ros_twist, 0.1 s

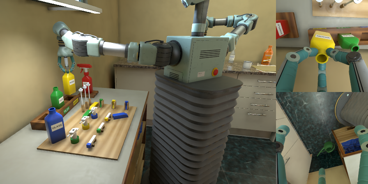R 306 -388 311, 0 0 -100, 0 100 0, 142, tips 0 -82 147, 71 41 147, -71 41 147. L 514 571 242, -1 0 -100, -99 14 1, 20, tips 0 18 146, 15 -9 146, -16 -9 146. Base. Camera -569 703 494, 80 -48 -36, -51 -86 2

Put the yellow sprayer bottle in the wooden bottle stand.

right_twist: {linear: {x: 0.000, y: 0.000, z: 0.000}, angular: {x: 0.00, y: 0.00, z: 0.00}}
right_gripper: {position: 0.142}
right_thumb: {thumb_x: 0.000, thumb_y: 0.000, thumb_z: 0.000}
right_index: {index_x: 0.000, index_y: 0.000, index_z: 0.000}
right_middle: {middle_x: 0.000, middle_y: 0.000, middle_z: 0.000}
left_twist: {linear: {x: 0.039, y: 0.049, z: -0.087}, angular: {x: 0.00, y: -0.01, z: 0.41}}
left_gripper: {position: 0.005}
left_thumb: {thumb_x: 0.000, thumb_y: 0.000, thumb_z: 0.000}
left_index: {index_x: 0.000, index_y: 0.000, index_z: 0.000}
left_middle: {middle_x: 0.000, middle_y: 0.000, middle_z: 0.000}
cmd_vel: {linear: {x: 0.000, y: 0.000}, angular: {z: 0.00}}
